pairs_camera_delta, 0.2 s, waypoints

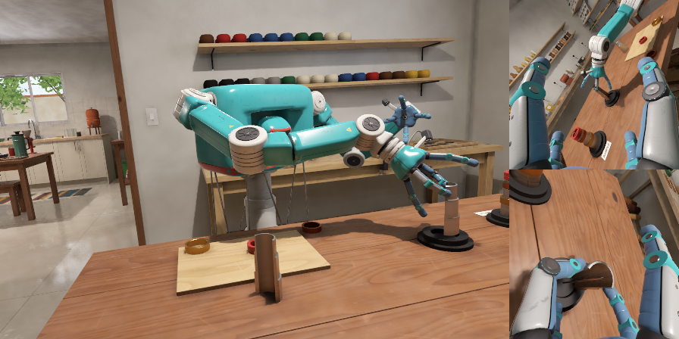R 422 43 690, 69 62 -36, -58 19 -79, 35, tips 0 -23 122, 75 0 122, 0 25 123, -75 0 122. L 494 -164 1041, -48 26 -84, -86 7 51, 126, tips 0 73 123, 73 0 123, 0 -73 123, -73 0 123. Base. Camera 319, -7 -98 -18

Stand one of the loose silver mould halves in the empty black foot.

R: position x=+0 y=+2 z=+1 rotation rx=-0.5 ry=+0.0 rz=+0.0 grip=-15 thumb thumb_x=+0 thumb_y=+12 thumb_z=-6 index index_x=+0 index_y=+0 index_z=+0 middle middle_x=+0 middle_y=-20 middle_z=-9 ring ring_x=+0 ring_y=+0 ring_z=+0 | L: position x=+0 y=+0 z=+0 | base forward=+0 left=+0 turn_left=+0.0
